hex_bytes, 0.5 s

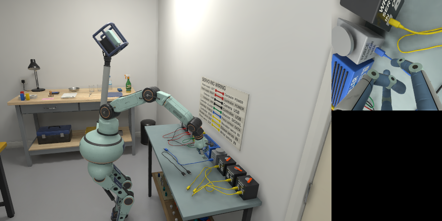R 289 724 1234, 37 92 10, -90 38 -20, 28, tips 0 28 103, 17 9 146, -16 9 147. Base. Camera 795, 1 32 95, 100 -3 0

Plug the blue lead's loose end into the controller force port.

66F94A6BC72B6D13CECCE800800800800800800800800800800800800
